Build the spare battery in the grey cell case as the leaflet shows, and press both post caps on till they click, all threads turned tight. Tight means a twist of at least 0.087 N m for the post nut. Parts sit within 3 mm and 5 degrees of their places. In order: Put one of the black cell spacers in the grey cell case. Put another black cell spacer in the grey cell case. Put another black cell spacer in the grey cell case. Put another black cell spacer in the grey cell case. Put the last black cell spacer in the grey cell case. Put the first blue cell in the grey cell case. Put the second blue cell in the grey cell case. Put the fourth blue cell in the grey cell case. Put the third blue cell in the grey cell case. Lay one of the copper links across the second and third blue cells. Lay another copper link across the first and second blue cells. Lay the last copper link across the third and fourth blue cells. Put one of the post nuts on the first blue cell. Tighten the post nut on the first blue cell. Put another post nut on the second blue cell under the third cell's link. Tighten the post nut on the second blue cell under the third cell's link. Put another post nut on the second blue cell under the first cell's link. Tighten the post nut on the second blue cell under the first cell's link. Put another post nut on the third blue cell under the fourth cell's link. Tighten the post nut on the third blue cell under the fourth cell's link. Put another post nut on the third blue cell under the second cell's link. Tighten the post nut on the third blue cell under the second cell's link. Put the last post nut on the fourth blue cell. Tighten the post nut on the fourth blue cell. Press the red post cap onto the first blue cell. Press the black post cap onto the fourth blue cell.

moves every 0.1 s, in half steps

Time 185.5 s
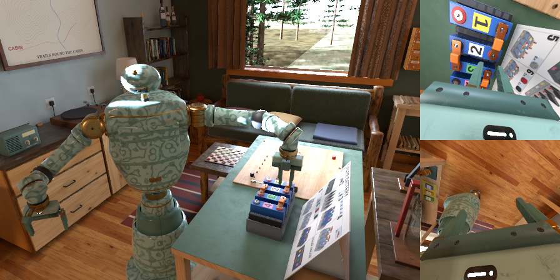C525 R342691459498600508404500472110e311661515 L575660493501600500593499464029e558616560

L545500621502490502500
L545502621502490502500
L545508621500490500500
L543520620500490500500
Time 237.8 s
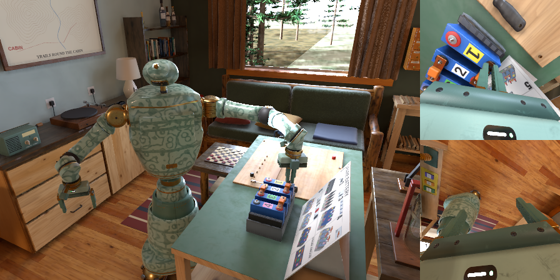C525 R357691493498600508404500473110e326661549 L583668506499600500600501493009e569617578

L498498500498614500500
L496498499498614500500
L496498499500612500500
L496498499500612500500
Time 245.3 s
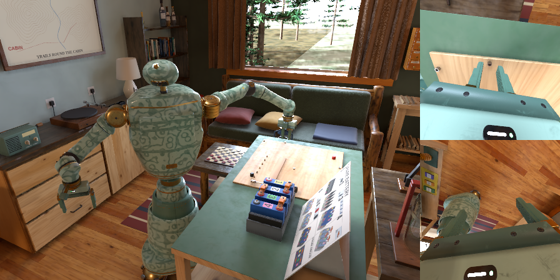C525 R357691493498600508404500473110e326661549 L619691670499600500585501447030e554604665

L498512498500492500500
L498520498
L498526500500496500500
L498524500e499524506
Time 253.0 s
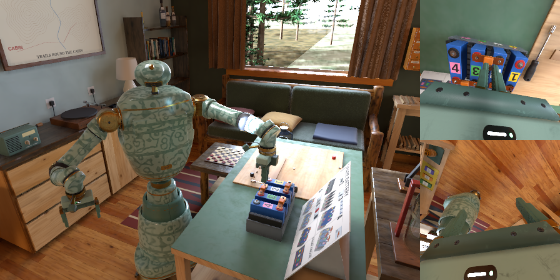C525 R370691473496600507412500453110e328661520 L555660498500600500545500589009e541621568

B500489522
hold
hold
hold
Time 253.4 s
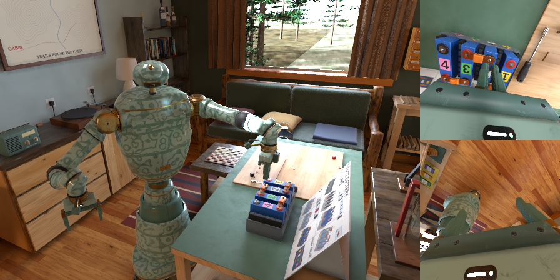C525 R373691470496600507414500449110e329661516 L557660502500600500541500591009e540621571

hold
L498510502
L496520503
L496518503
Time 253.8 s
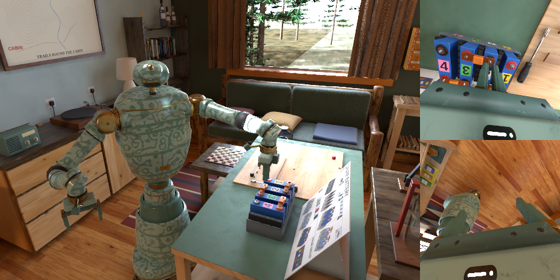C525 R373691470496600507414500449110e329661516 L556662502500600500542500591009e540622572

hold
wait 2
L500498500
hold
hold
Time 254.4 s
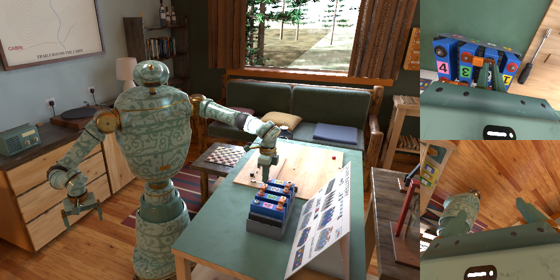C525 R373691470496600507414500449110e329661516 L556663502500600500542500591009e540622572

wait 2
L500498500
L500500500500500498500
L500504500
L500508500
L500508500
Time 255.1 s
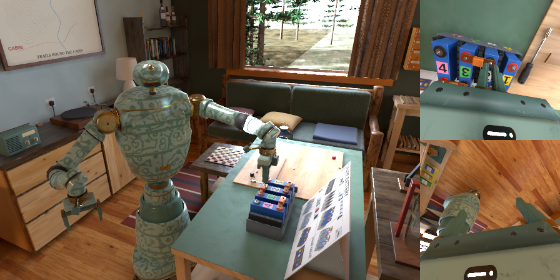C525 R373691470496600507414500449110e329661516 L556664502501600500542499591009e540623572

L500508500
L500506502
L500504502
L500504502
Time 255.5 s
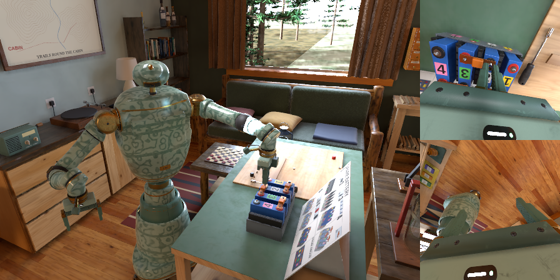C525 R373691470496600507414500449110e329661516 L556665502501600500542500591009e540624572

hold
L500502500
L500502500
hold
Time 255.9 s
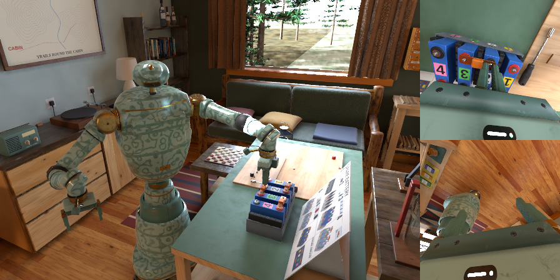C525 R373691470496600507414500449110e329661516 L556666502501600500542500591009e540624572

L500502502
L500502502
L500502500
L500502500
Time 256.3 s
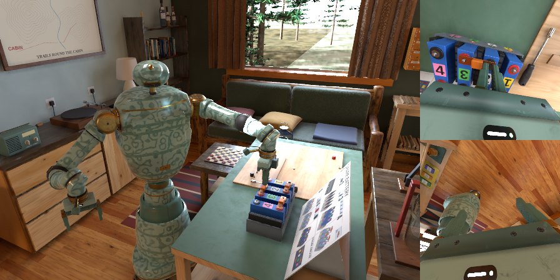C525 R373691470496600507414500449110e329661516 L556667502501600500542500591009e540624572

L500504500
L500506500
L500500500
hold
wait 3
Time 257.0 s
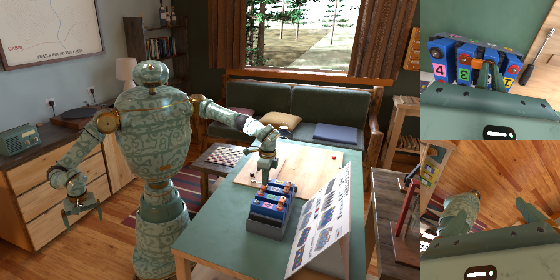C525 R373691470496600507414500449110e329661516 L556667502501600500542499591009e540624572

hold
L500500502500546500500
L500500502500590500500
L500500502500612500500
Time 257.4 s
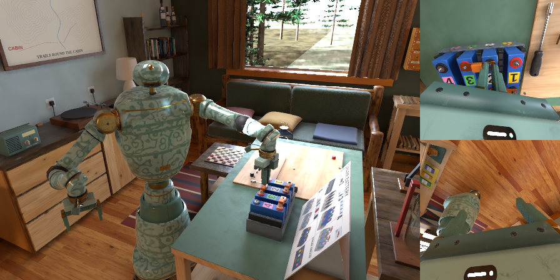C525 R373691470496600507414500449110e329661516 L556667502501600500575500567009e540625572

L502500500500612500500
L502500500500612500500
L502500500500612498500
L502500502498612498500
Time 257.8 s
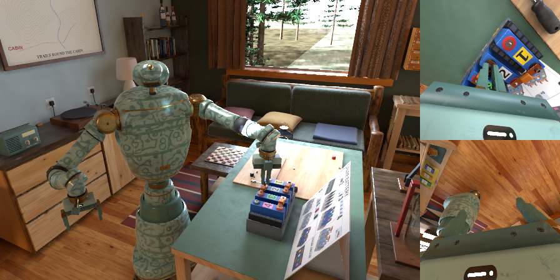C525 R373691470496600507414500449110e329661516 L556667502500600500600500491009e539628571

L502500502498612498500
L502500500500612500500
L502500500500612498500
L502500500498612498500
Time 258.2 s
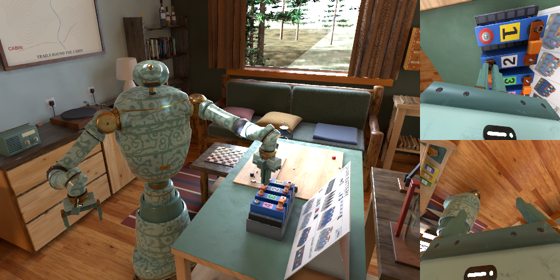C525 R373691470496600507414500449110e329661516 L556667502500600500562500421009e538630570

L504500501498612498500
L504500501498614498500
L504500501498612498500
L504500501498612498500
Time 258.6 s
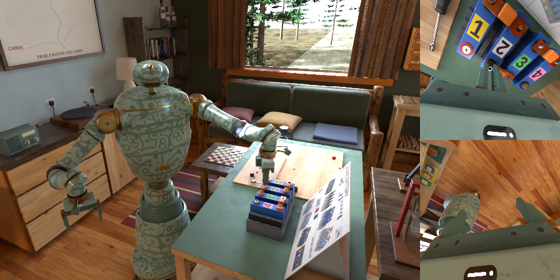C525 R373691470496600507414500449110e329661516 L556667502499600500484500401009e536631569

L504500501498612498500
L504500501498612498500
L504500501498612498500
L504500501498612498500
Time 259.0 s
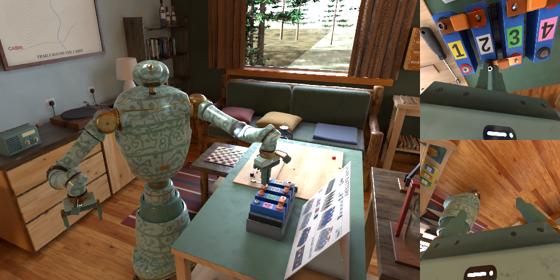C525 R373691470496600507414500449110e329661516 L556667502499600500417499444009e535633568

L504500501498604498500
L504496501498568498500
L502494500
hold
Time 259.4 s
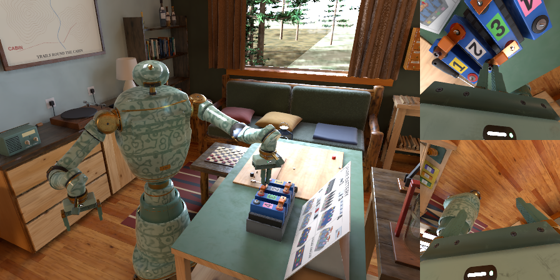C525 R373691470496600507414500449110e329661516 L556667502499600500402499481009e534634568

hold
hold
R500502500 L500498502500500500500
hold
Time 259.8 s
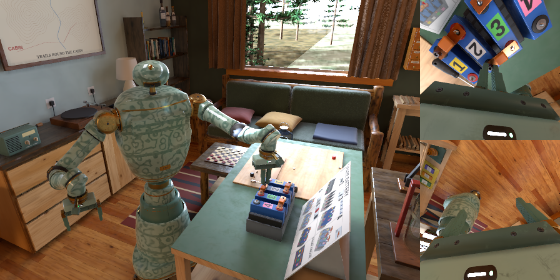C525 R373691470496600507414500449110e329661516 L556667502499600500402500481009e534634568

hold
hold
L500498500500500500510
L500498500500500500503
